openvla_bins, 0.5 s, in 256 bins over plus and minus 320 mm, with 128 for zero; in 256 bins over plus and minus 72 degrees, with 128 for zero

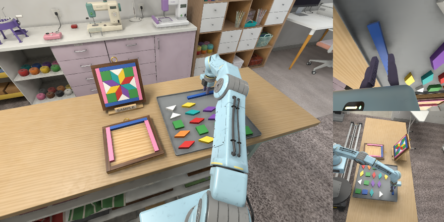R 254 -121 985, 1 71 70, 33 66 -67, 23. Base. Head -17 45. Camera 1507, 0 -71 -71

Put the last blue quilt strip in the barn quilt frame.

128 131 131 128 128 128 82 128 128 128 128 128
